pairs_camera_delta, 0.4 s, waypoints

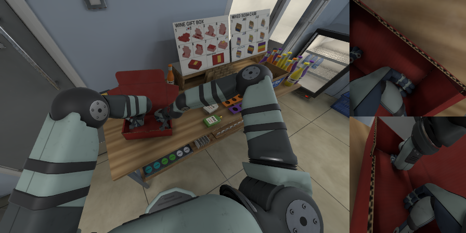R -84 33 680, -3 60 80, -74 -56 38, 62, tips 7 -23 96, 15 56 105, 4 47 105, -10 46 102. L -250 48 661, -85 30 43, -51 -30 -80, 54, tips -19 21 88, 18 -46 105, 5 -44 106, -11 -46 102. Base. Camera 1367, 0 -62 -78

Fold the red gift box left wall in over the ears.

R: position x=-2 y=-29 z=-50 rotation rx=-1.5 ry=+1.4 rz=-1.2 grip=+1 thumb thumb_x=+0 thumb_y=-3 thumb_z=-1 index index_x=+0 index_y=-3 index_z=+0 middle middle_x=+0 middle_y=-1 middle_z=+1 ring ring_x=+0 ring_y=+1 ring_z=+0 | L: position x=+13 y=-31 z=-32 rotation rx=-0.6 ry=+10.2 rz=-5.3 grip=-1 thumb thumb_x=+23 thumb_y=-3 thumb_z=+11 index index_x=+1 index_y=+0 index_z=+0 middle middle_x=-2 middle_y=-3 middle_z=-1 ring ring_x=+0 ring_y=+0 ring_z=+0 | base forward=+0 left=+0 turn_left=+0.0
